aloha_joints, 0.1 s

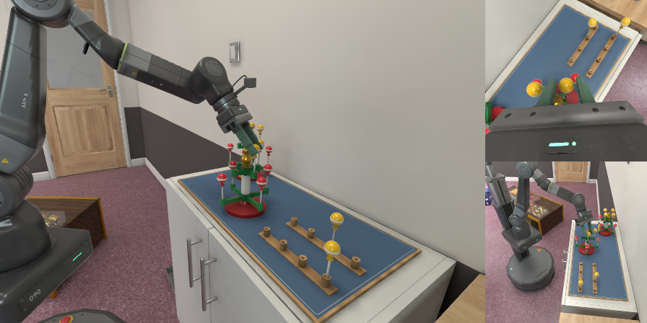R joints -31 30 82 -36 46 64, 645 178 203, 58 -15 -80, -23 -97 2, 38. Torso joints 351. Base. Camera 679 -455 378, -10 94 -32, 99 11 2
[-0.537, 0.518, 1.440, -0.628, 0.804, 1.117, 0.34, 0.351, 0.000, 0.000, 0.000]

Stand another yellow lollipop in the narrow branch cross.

[-0.537, 0.518, 1.439, -0.627, 0.804, 1.117, 0.34, 0.351, 0.000, 0.000, 0.000]
